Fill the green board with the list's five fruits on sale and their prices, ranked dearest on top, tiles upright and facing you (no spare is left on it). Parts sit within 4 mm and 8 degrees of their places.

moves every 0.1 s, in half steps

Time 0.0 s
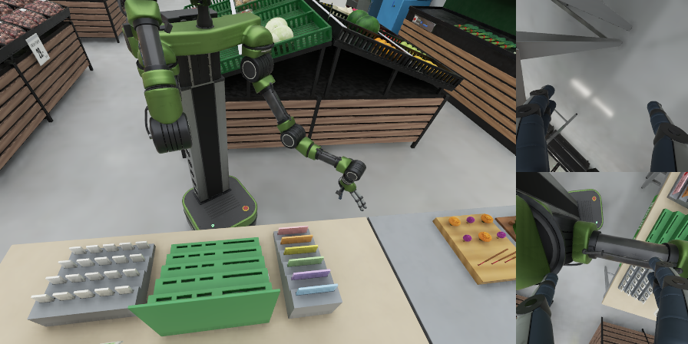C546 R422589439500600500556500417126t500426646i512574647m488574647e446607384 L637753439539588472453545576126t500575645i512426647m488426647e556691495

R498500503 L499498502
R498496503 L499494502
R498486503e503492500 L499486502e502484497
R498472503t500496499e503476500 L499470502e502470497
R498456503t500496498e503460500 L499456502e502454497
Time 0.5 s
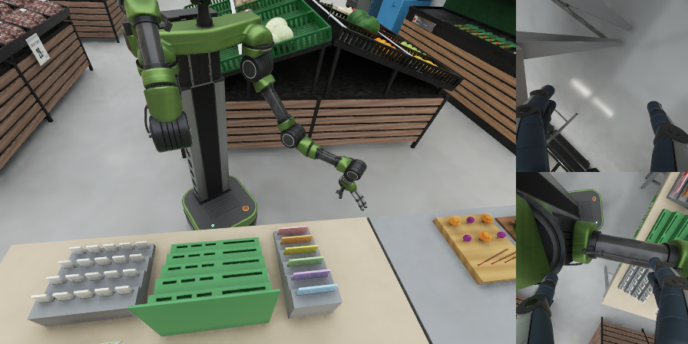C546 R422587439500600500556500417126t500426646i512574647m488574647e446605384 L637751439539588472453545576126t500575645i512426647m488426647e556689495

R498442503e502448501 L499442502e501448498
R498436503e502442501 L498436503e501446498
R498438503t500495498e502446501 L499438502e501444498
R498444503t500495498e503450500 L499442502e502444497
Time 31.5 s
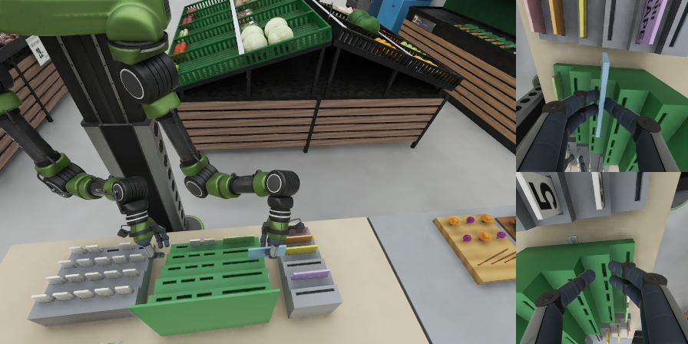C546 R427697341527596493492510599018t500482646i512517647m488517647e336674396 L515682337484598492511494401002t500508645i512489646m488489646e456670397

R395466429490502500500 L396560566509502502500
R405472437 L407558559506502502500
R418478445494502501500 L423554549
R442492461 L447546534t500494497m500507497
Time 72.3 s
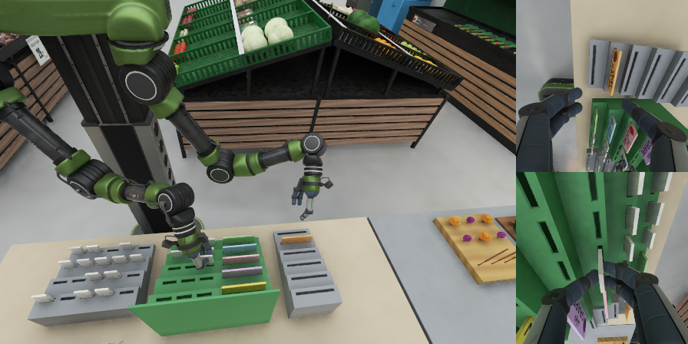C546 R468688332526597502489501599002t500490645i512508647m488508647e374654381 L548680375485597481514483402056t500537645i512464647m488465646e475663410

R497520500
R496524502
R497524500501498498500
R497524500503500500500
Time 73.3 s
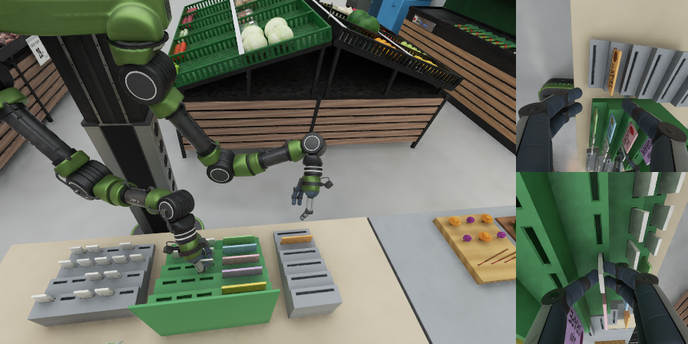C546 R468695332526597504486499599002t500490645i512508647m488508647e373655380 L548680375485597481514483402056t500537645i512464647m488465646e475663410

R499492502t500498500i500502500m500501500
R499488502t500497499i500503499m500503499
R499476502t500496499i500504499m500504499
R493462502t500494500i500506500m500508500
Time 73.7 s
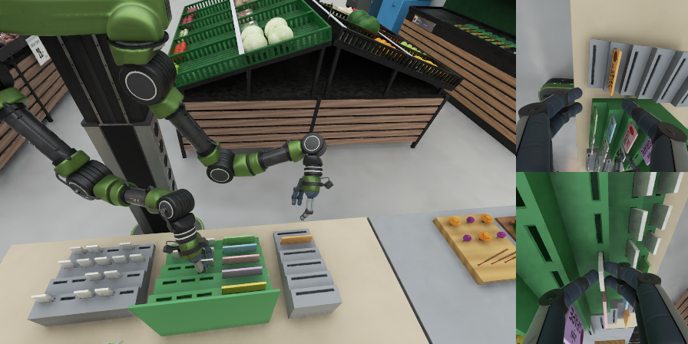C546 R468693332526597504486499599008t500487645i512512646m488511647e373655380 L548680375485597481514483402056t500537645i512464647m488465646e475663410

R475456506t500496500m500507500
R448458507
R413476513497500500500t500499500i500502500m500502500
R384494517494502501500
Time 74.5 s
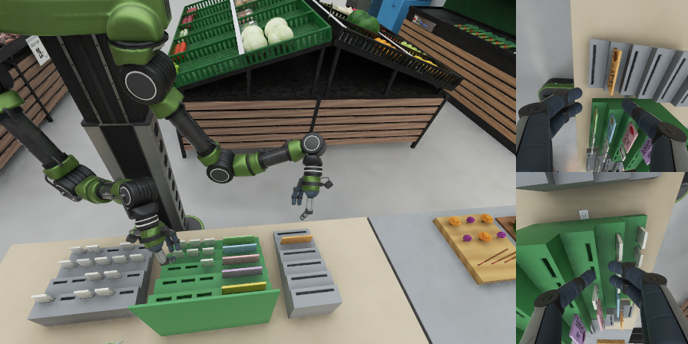C546 R439689335527596497489506599018t500482645i512517647m488517647e350669389 L547680375485597481514483402056t500537645i512464647m488465646e475663410

R358526527486506499500
R361528527487506500500
R370530525490504500500
R386530521
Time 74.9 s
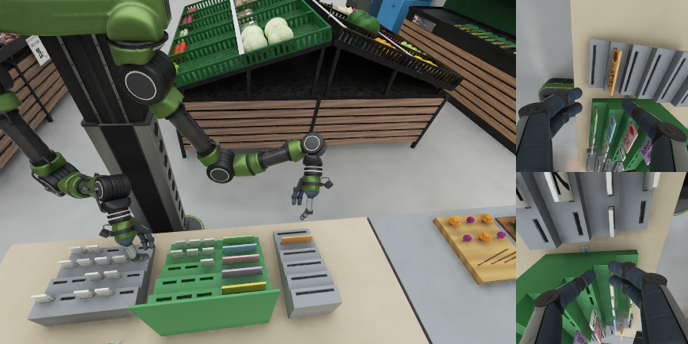C546 R419693339528596489492513599018t500482645i512517647m488517647e328675399 L548680375485597481514483402056t500537645i512464647m488465646e475663410

R416528515497502500500
R447528512
R475524506
R489518504
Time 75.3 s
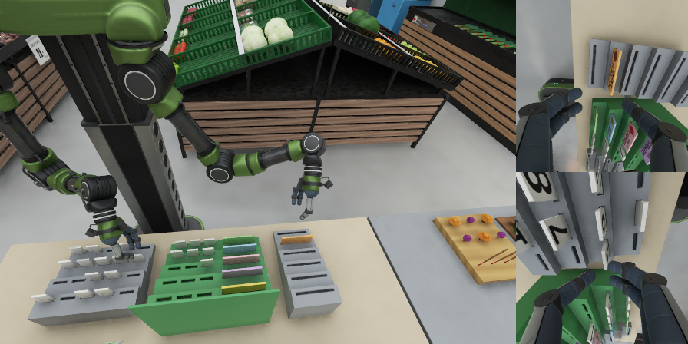C546 R405698341527595487493515599018t500482645i512517647m488517647e317675404 L548680375485597481514483402056t500537645i512464647m488465646e475663410

R496510502
hold
hold
hold
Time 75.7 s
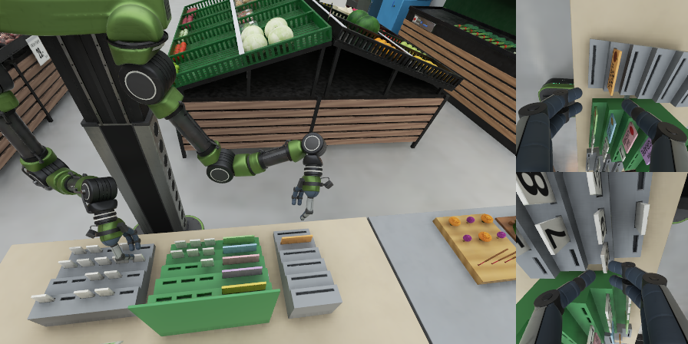C546 R405700341527595487493515599018t500482645i512517647m488517647e316675405 L548680375485597481514483402056t500537645i512464647m488465646e475663410

R496508502
R496520502
R496536502
R499546502t500503501i500495500m500495500
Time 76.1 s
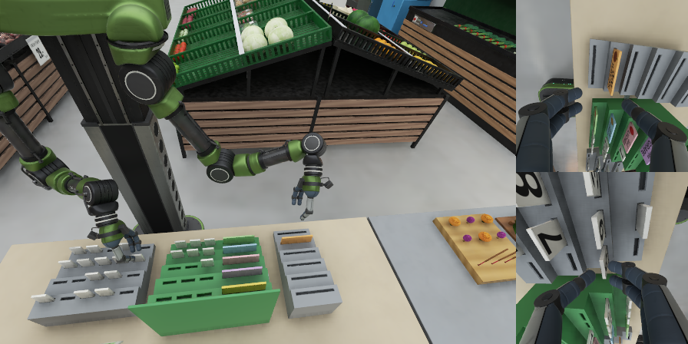C546 R405703341527595487493515599018t500482645i512517647m488517647e315675405 L548680375485597481514483402056t500537645i512464647m488465646e475663410

R499542502t500504501i500494500
R499534502t500505500i500494500m500494500
Rt500506500i500494500m500494500
Rt500506500i500494500m500494500
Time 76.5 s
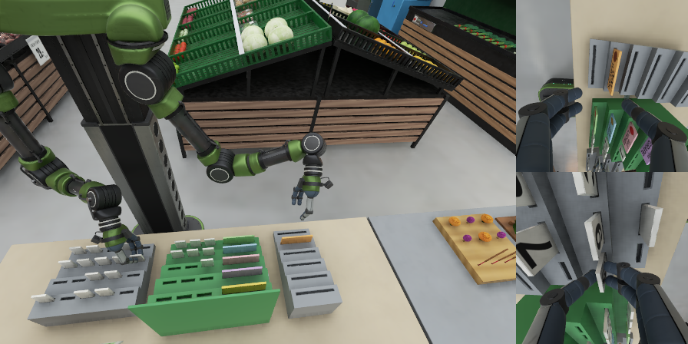C546 R405709341527595487493515599005t500488646i512510647m488511647e314675406 L548680375485597481514483402056t500537645i512464647m488465646e475663410

R498502503t500506500i500494500m500494500
R498500503t500502499i500498499m500498499
R499492502t500505497i500496498m500496498
R499482502t500509495i500494496m500494496
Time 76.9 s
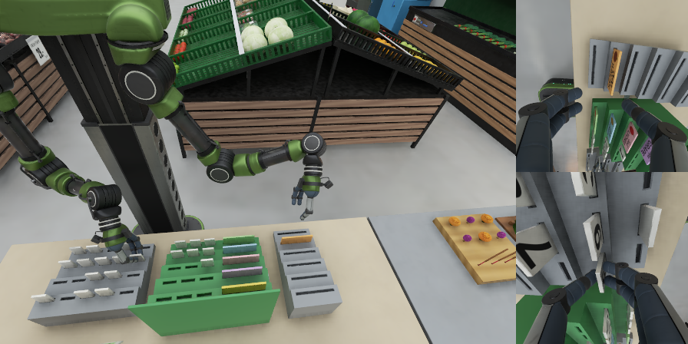C546 R405709341527595487493515599003t500489646i512509647m488509647e314675406 L548680375485597481514483402056t500537645i512464647m488465646e475663410

R501462498i500492497m500493497
R508446499
R536436493
R568434488502498501500i500492497m500493497
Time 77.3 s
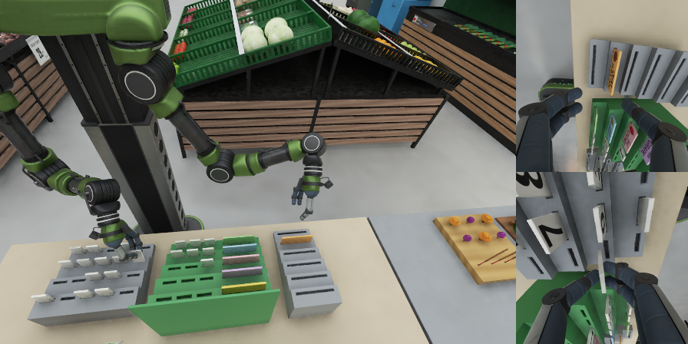C546 R408700341527595487493515599002t500491645i512509647m488509647e317675404 L547680375485597481514483402056t500537645i512464647m488465646e475663410

R597438481506498502500
R613442477509496502500
R620446475513496500500
R622452475514496501500
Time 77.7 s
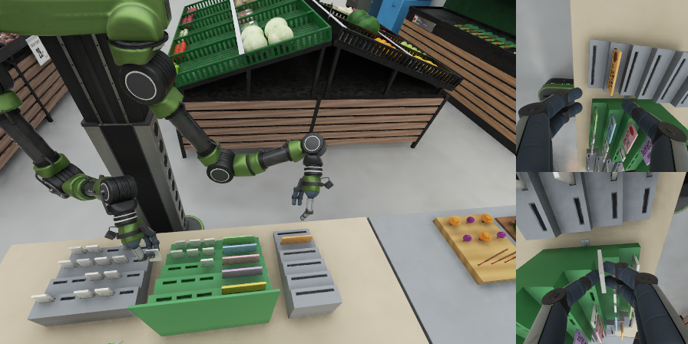C546 R424692337526596492491511599002t500491645i512509647m488509647e336673395 L548680375485597481514483402056t500537645i512464647m488465646e475663410

R624458473514496501500
R622468472514496501500
R611478473
R596488476506498499500
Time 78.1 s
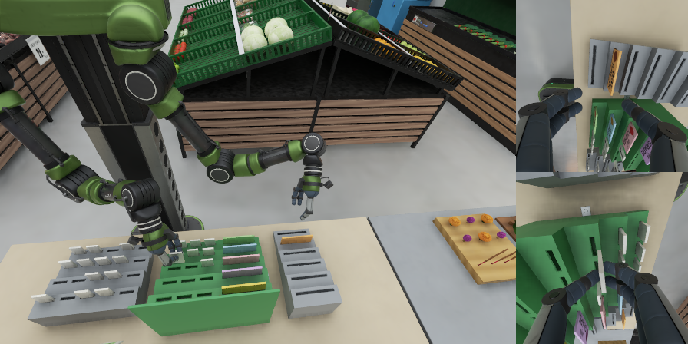C546 R447686332525597501489502599002t500491645i512509647m488509647e357665385 L548680375485597481514483402056t500537645i512464647m488465646e475663410

R569498484
R543508491501500498500
R520512498
R506512499
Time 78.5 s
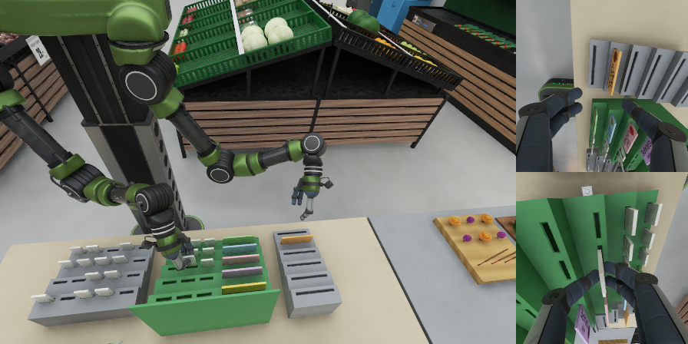C546 R454687330525597502489501599002t500491645i512509647m488509647e364661382 L548680375485597481514483402056t500537645i512464647m488465646e475663410

hold
hold
hold
hold
R496506502504500501500
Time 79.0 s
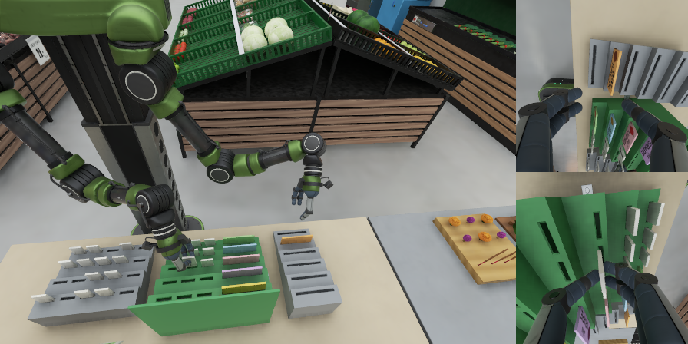C546 R455688330525597502489501599002t500491645i512509647m488509647e364661382 L548680375485597481514483402056t500537645i512464647m488465646e475663410

R496512502506500502500
R497520500506500502500
R499524502504500501500t500506498i500491496m500492497
R497526500504500501500
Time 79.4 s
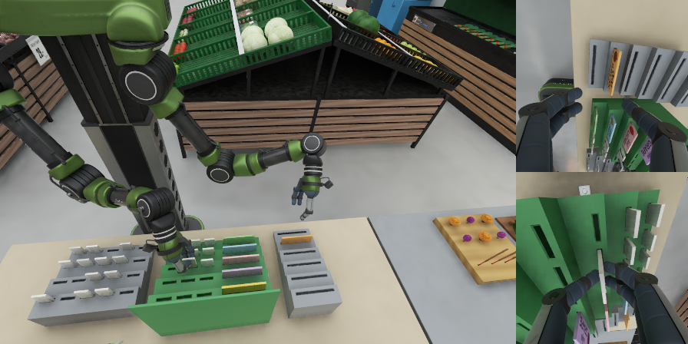C546 R455691330524597505489498599002t500490645i512509647m488509647e364661381 L548680375485597481514483402056t500537645i512464647m488465646e475663410

R497526500
R497518500503500500500
hold
hold
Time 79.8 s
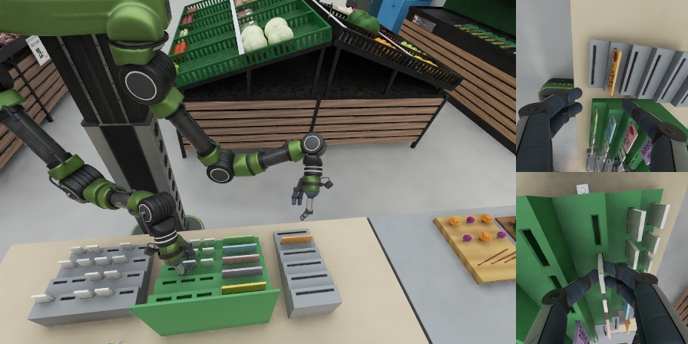C546 R455695330524597506489496599002t500490645i512508647m488509647e364661381 L548680375485597481514483402056t500537645i512464647m488465646e475663410

hold
R497500500t500504499i500496498m500497499
R497498500t500499500i500500501m500499500
R497494500t500498500i500502500m500501500
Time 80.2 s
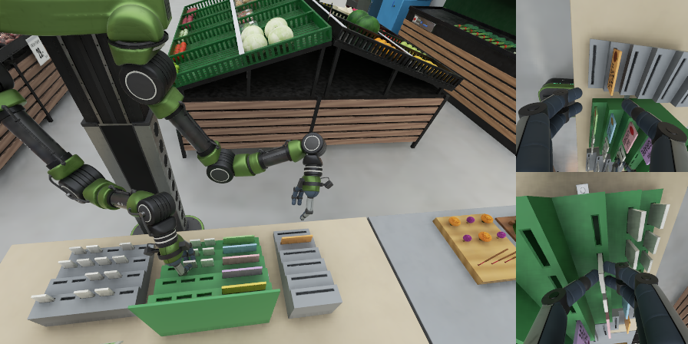C546 R455695330524597507489496599004t500489645i512509648m488509647e364661381 L548680375485597481514483402056t500537645i512464647m488465646e475663410

R498490503t500497500i500503500m500503500
R498478503t500497500i500504500m500504500
R496466502t500494500i500507500m500507500
R480458502t500495500
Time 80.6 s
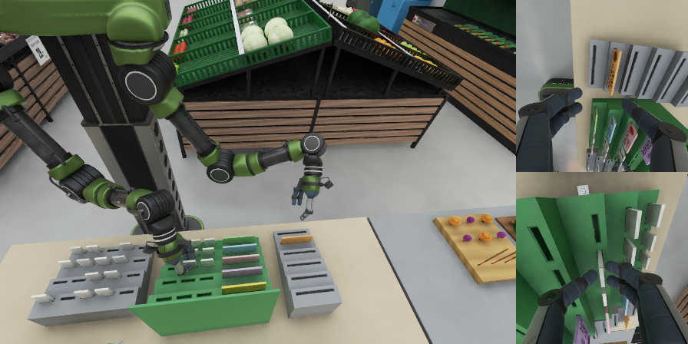C546 R455692330524597507489496599011t500485645i512513647m488513647e364661381 L548680375485597481514483402056t500537645i512464647m488465646e475663410

R459458503i500504499
R422470504
R393484506497500500500
R370498509496500499500
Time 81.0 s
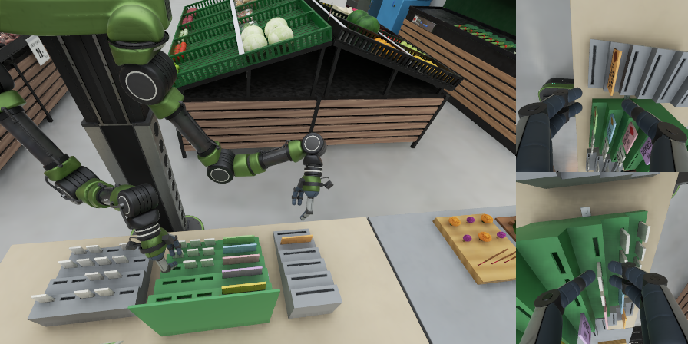C546 R445687330524597506489496599018t500482645i512517647m488517647e358664382 L548680375485597481514483402056t500537645i512464647m488465646e475663410

R362506510494500501500
R360510511493502499500
R360510511493502499500
R360512511490502500500
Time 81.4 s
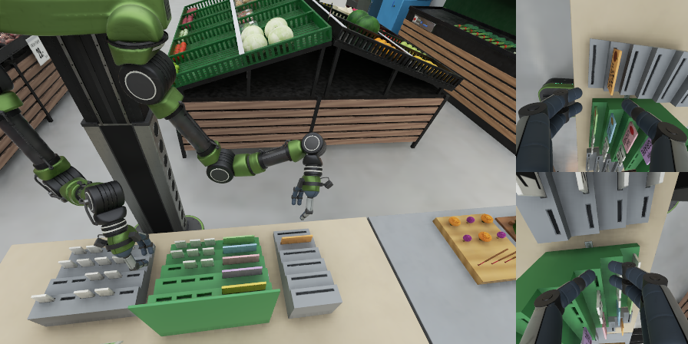C546 R419688332526597502490501599018t500482645i512517646m488517647e340672390 L548680375485597481514483402056t500537645i512464647m488465646e475663410

R360512511490502500500
R360512511488502498500
R360512511488502498500
R360512511488502498500
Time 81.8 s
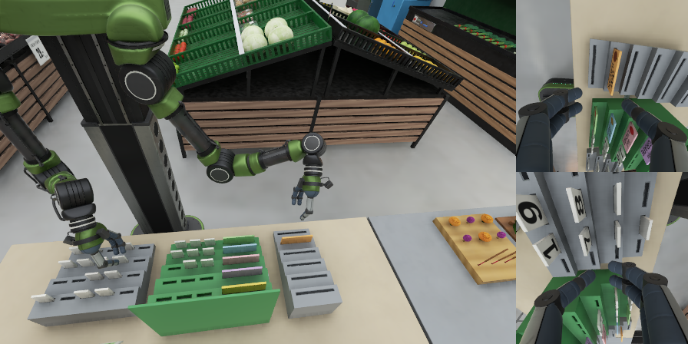C546 R396690333527596495491507599018t500482645i512517646m488517647e322675401 L548680375485597481514483402056t500537645i512464647m488465646e475663410

R362514510490502500500
R362514510490502500500
R362516510490502500500
R362516510
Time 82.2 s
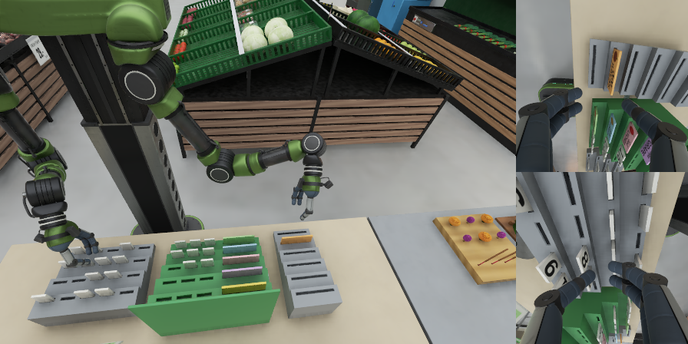C546 R373693334527596490492513599018t500482645i512517646m488517647e307674417 L548680375485597481514483402056t500537645i512464647m488465646e475663410

R363516511494502501500
R377518510496502499500
R396520509
R424524506
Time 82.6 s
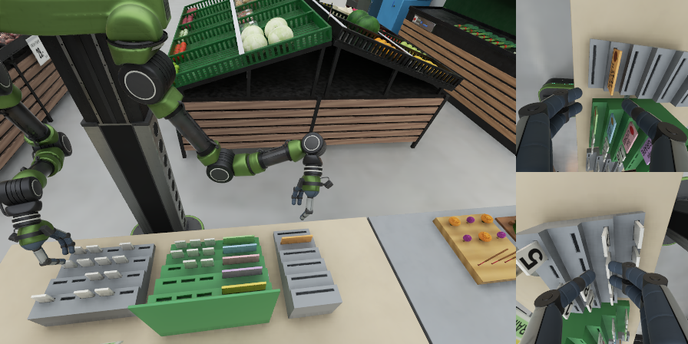C546 R355695335528595488493515599018t500482645i512517646m488517647e305669435 L548680375485597481514483402056t500537645i512464647m488465646e475663410

R451524504
R475522503
R489518501
hold
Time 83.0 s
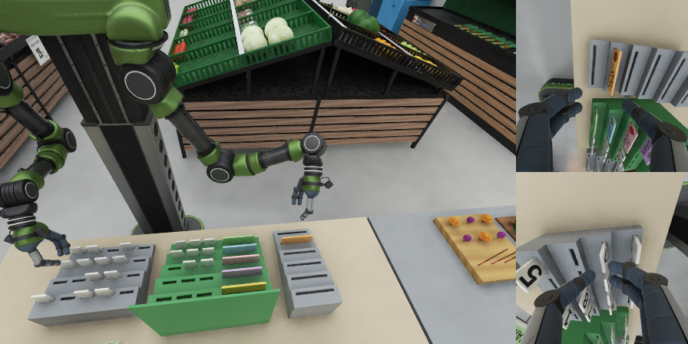C546 R349699335528595487493515599018t500482645i512517646m488517647e307667440 L548680375485597481514483402056t500537645i512464647m488465646e475663410

hold
hold
hold
hold
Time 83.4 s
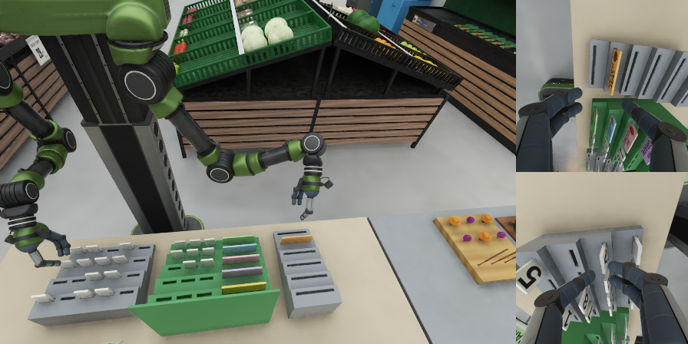C546 R349700335527595487493515599018t500482645i512517646m488517647e307667440 L548680375485597481514483402056t500537645i512464647m488465646e475663410

hold
R498508499
R498518499
R498534499
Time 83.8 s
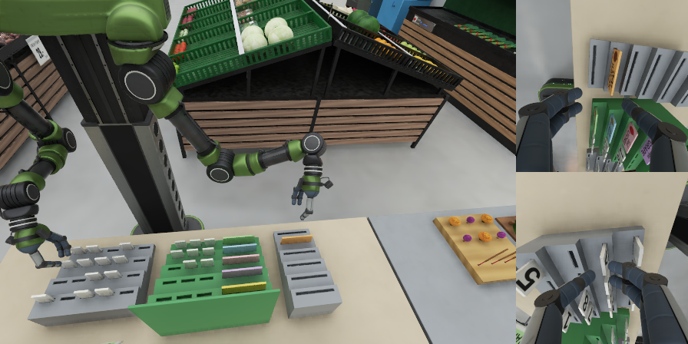C546 R349702335527595487493515599018t500482645i512517646m488517647e307667440 L548680375485597481514483402056t500537645i512464647m488465646e475663410

R499546502t500504500i500496500m500495499
R499544502t500505500i500495500m500494499
R499534502t500505500m500494500
R497520500t500505500i500495500m500495500
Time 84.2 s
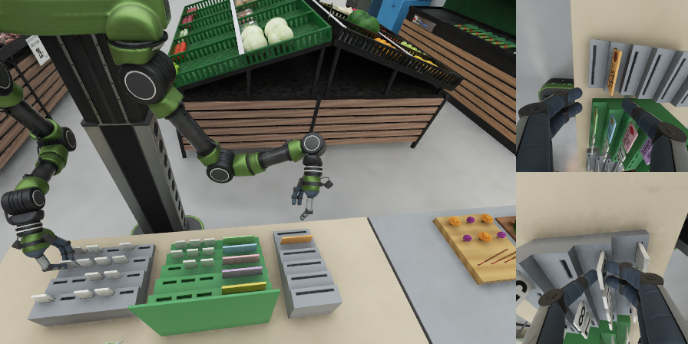C546 R349708335527595487493515599009t500487645i512513647m488512647e307667441 L548680375485597481514483402056t500537645i512464647m488465646e475663410

R497508500499500502500t500505500i500495500m500495500
Rt500505500i500495500m500495500
Rt500500499i500498500m500499500
R499492502t500503498i500498499m500497499
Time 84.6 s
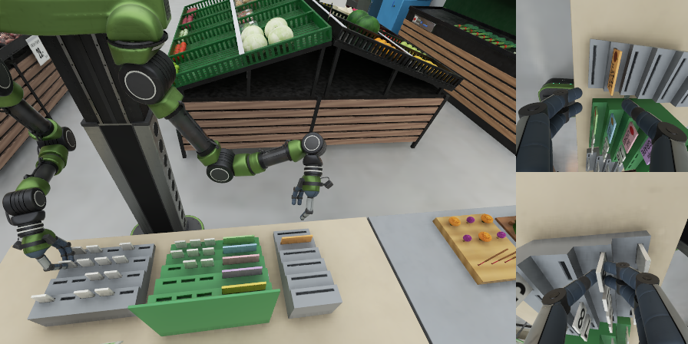C546 R349709335527595487493515599004t500488646i512510647m488509647e306667441 L548680375485597481514483402056t500537645i512464647m488465646e475663410

R499480502t500507497i500496498m500495498
R501456496t500510496i500494497m500493497
R509438492
R536428480
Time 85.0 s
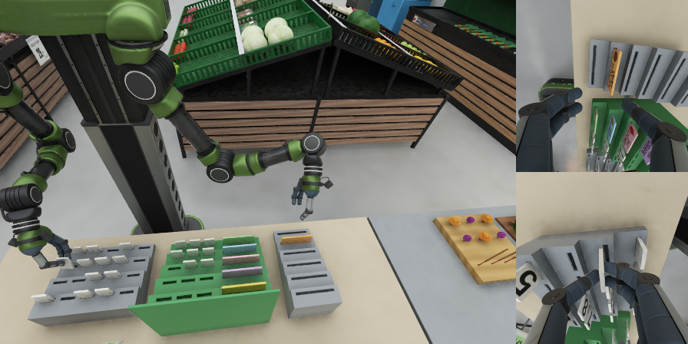C546 R350702334527595487493516599002t500491645i512510647m488509647e306667440 L548680375485597481514483402056t500537645i512464647m488465646e475663410

R568430472503500500500i500493497
R601444476506500499500t500507497
R624458486
R635468498507498501500
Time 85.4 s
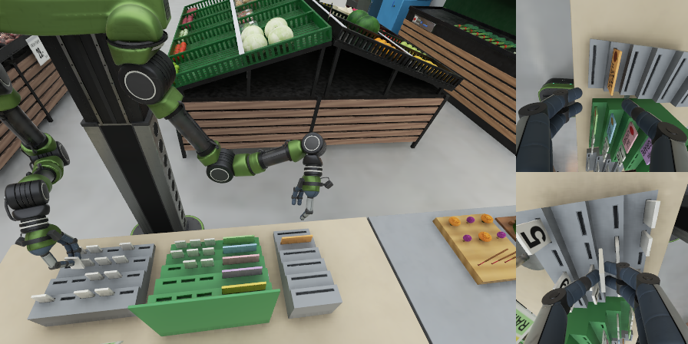C546 R367693331526596489493513599002t500491645i512510646m488509647e306672424 L548680375485597481514483402056t500537645i512464647m488465646e475663410

R640470504507498501500
R641472505508498499500
R641474503508498499500
R641476500508496499500m500492496
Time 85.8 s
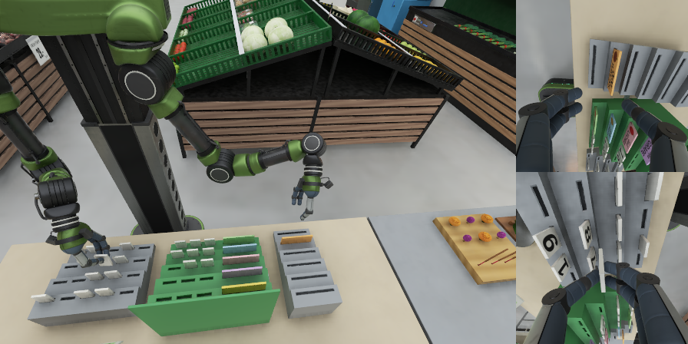C546 R391689331526596494492509599002t500491645i512510646m488509647e316675406 L548680375485597481514483402056t500537645i512464647m488465646e475663409

R641478500510496500500
R642480498510496500500
R642484495508498499500
R641488493507498498500
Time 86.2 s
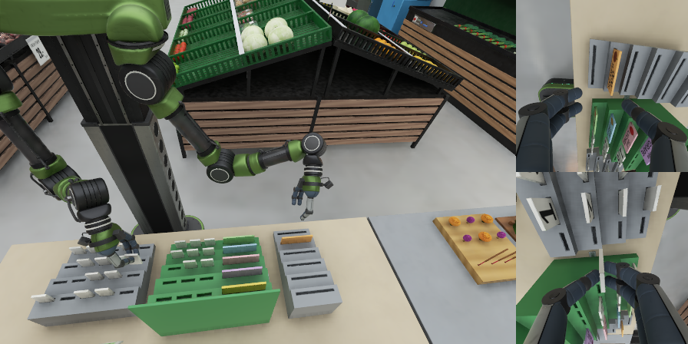C546 R412686331525597499490504599002t500491645i512510646m488509646e334674393 L548680375485597481514483402056t500537645i512464647m488465646e475663410

R638490490506498499500
R630494491
R615498494
R583508495
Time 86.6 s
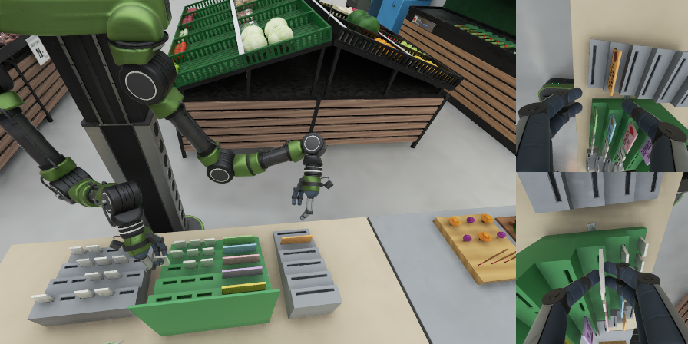C546 R436685329525597502489501599002t500491645i512510646m488509646e350668385 L548680375485597481514483402056t500537645i512464647m488465646e475663410

R552514498
R524516499
R509514502
hold
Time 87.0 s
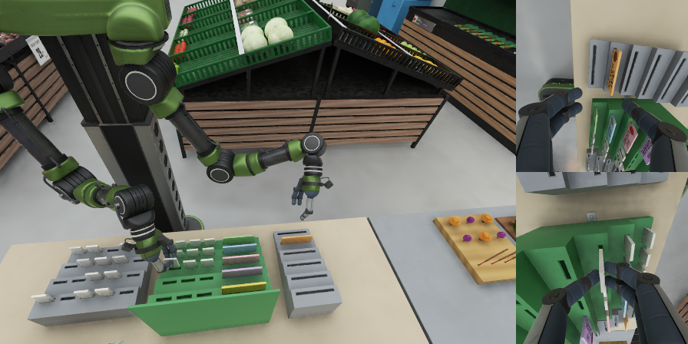C546 R442688329525597502489501599002t500491645i512510646m488509646e355666384 L548680375485597481514483402056t500537645i512464647m488465646e475663410

R499504502
hold
hold
hold
R496506502501498498500
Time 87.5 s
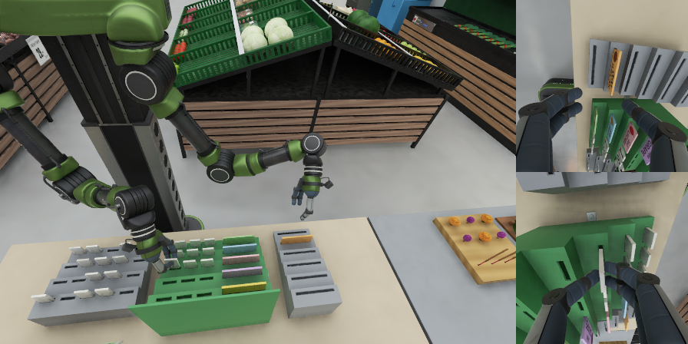C546 R442689329525597502489501599002t500491645i512510646m488509646e354666384 L548680375485597481514483402056t500537645i512464647m488465646e475663410

R494512501500496497500
R494520501
R496524502
R499526502501500498500
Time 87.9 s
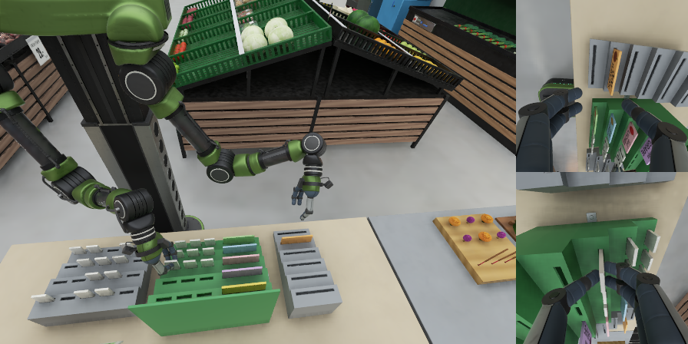C546 R441692329526596502487501599002t500491645i512510646m488509646e353667384 L548680375485597481514483402056t500537645i512464647m488465646e475663410

R499524502503500500500
R497516500t500506498
R497508500502500501500
hold
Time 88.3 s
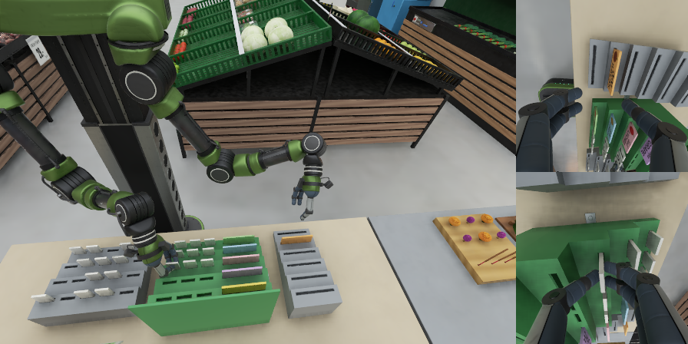C546 R441695328527596503487500599002t500491645i512510646m488509646e352667384 L548680375485597481514483402056t500537645i512464647m488465646e475663410

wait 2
Rt500503499i500496499m500496499
R498500503t500500501i500499500m500499500
R498496503t500498500i500502500m500502500
R498490503t500497500i500503500m500503500
R499478502t500496499i500504499m500504499
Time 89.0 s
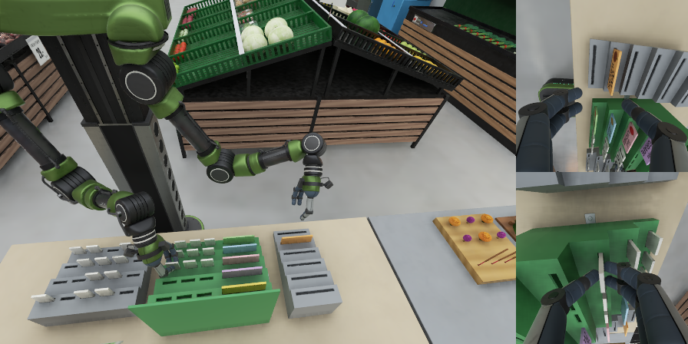C546 R441694328526596504487500599006t500488645i512511647m488511647e353667384 L548680375485597481514483402056t500537645i512464647m488465646e475663410

R496464499t500495500i500506500m500506500
R479456494t500495500
R456456488
R423464474496502499500i500501500
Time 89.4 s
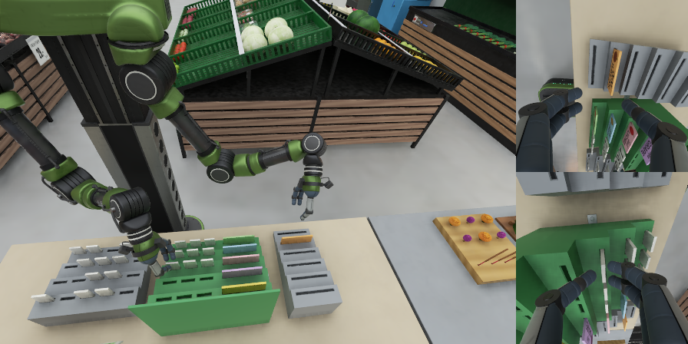C546 R439688327526596503487500599016t500483645i512517647m488516647e353667383 L548680375485597481514483402056t500537645i512464647m488465646e475663410

R393476464493504499500m500501500
R374488456487506500500
R368494454483506499500
R368498454483506499500
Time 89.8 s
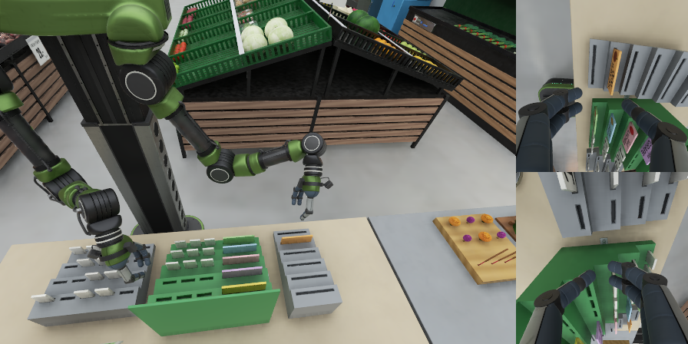C546 R423685321527596499490504599017t500482645i512517646m488517647e342671386 L548680375485597481514483402056t500537645i512464647m488465646e475663410

R370500455483506499500
R380502458487506500500
R393504464490504500500
R422510473
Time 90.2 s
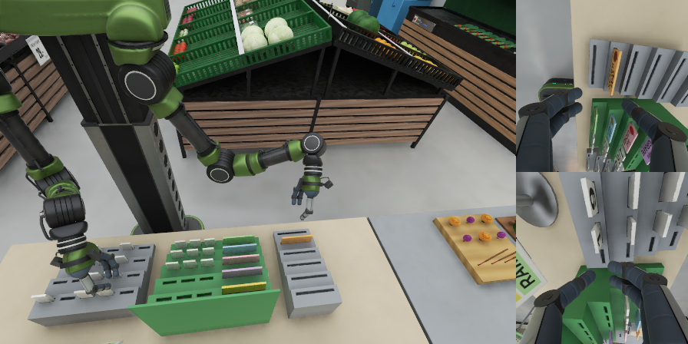C546 R400686312527596489493514599018t500482645i512517646m488517647e330674391 L548680375485597481514483402056t500537645i512464647m488465646e475663410

R450516483
R473518492
R488514498
R494508501
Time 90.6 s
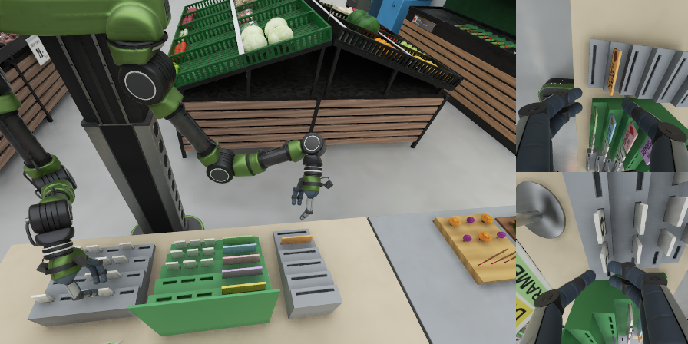C546 R394688310527595488493515599018t500482645i512517646m488517647e327675394 L548680375485597481514483402056t500537645i512464647m488465646e475663410

hold
hold
hold
R499508502
R500520503
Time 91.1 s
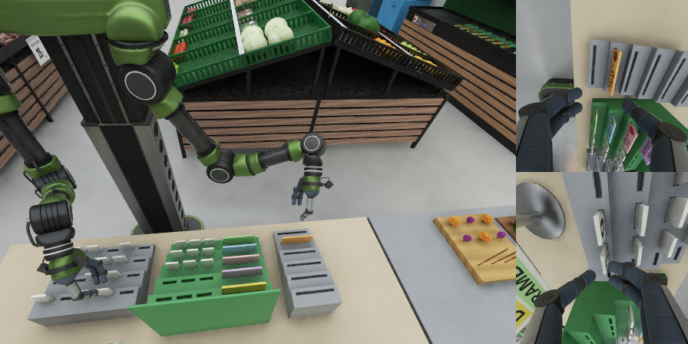C546 R394689310527595487493515599018t500482645i512517646m488517647e327675394 L548680375485597481514483402056t500537645i512464647m488465646e475663410

R500536503
R499544502t500503500i500496500m500496500
R499542502t500504500i500495500m500495500
R499532502t500504500m500495500
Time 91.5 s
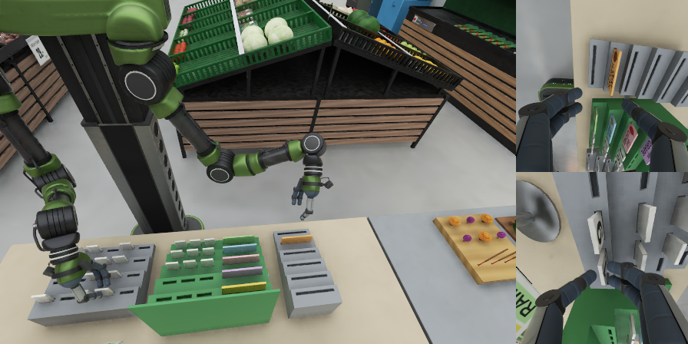C546 R394696310527595488493515599013t500484645i512514647m488514647e325675396 L548680375485597481514483402056t500537645i512464647m488465646e475663410

R499520502t500504500i500495500m500495500
Rt500504500i500495500m500495500
Rt500504500i500495500m500495500
R498498503t500499500i500495500m500494500
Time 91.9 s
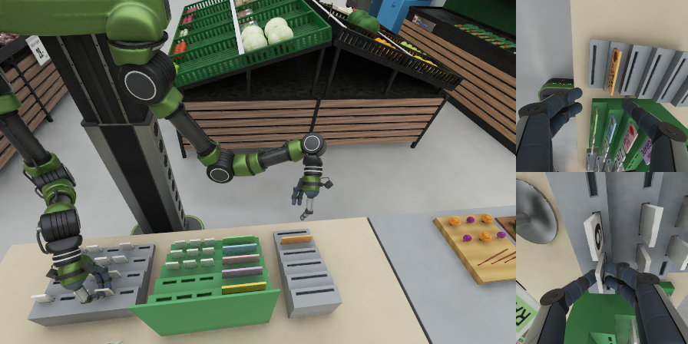C546 R394698310527595487493515599004t500488645i512510647m488509647e324675396 L548680375485597481514483402056t500537645i512464647m488465646e475663410

R496490502t500502499i500498499m500498499
R499480502t500506497i500497498m500497498
R502460501t500510496i500496497m500496497
R510444503m500495497
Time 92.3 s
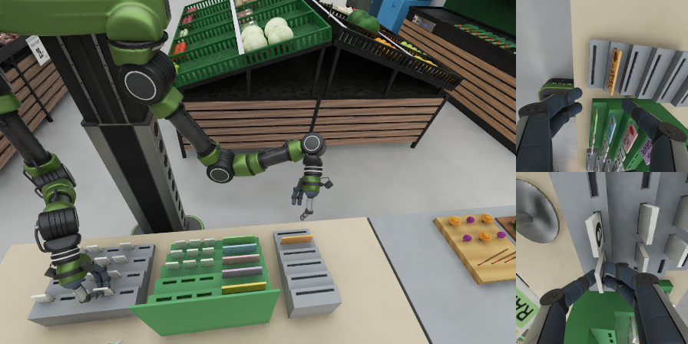C546 R394696310527595488493515599003t500488645i512509646m488509647e325675396 L548680375485597481514483402056t500537645i512464647m488465646e475663410

R539436506i500494498m500494497
R573434507m500493497
R602440510503498500500t500506498
R618444512506498502500i500493497
